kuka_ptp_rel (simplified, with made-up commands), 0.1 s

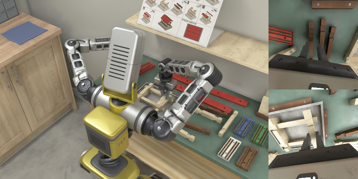R joints 126 15 -117 109 -59 67 75, 362 -24 85, 0 0 -100, 6 -100 0, 17. L joints 114 61 -112 106 -78 87 -61, 423 295 69, -1 0 -100, -97 23 1, 28. Torso joints 329. Base. Camera -650 -665 1198, 57 48 -66, 62 -79 -4

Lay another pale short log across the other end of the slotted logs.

R: PTP_REL {A1 0.12, A2 -0.51, A3 -0.31, A4 0.00, A5 -0.29, A6 -0.28, A7 1.14}
R: GRIP(0.0)
L: PTP_REL {A1 -0.45, A2 0.34, A3 -0.28, A4 -0.81, A5 -0.49, A6 -0.28, A7 1.48}
